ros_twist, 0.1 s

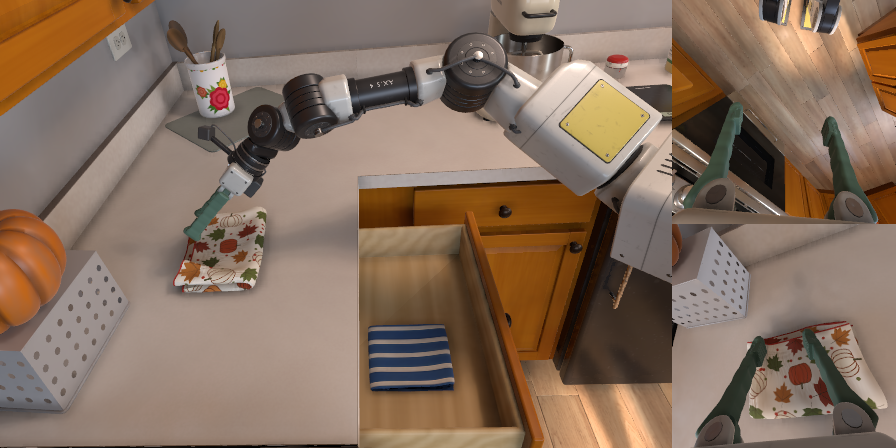R 609 -948 1005, 59 -40 -70, -68 -71 -17, 59. L 434 -19 902, 0 0 -100, 0 100 0, 124. Camera 895 -177 1561, -50 -61 -61, -73 68 -8

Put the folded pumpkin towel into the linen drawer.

right_twist: {linear: {x: -0.184, y: -0.141, z: -0.021}, angular: {x: -0.04, y: -0.16, z: -0.04}}
right_gripper: {position: 0.059}
left_twist: {linear: {x: 0.000, y: -0.001, z: 0.000}, angular: {x: 0.00, y: 0.00, z: 0.00}}
left_gripper: {position: 0.124}
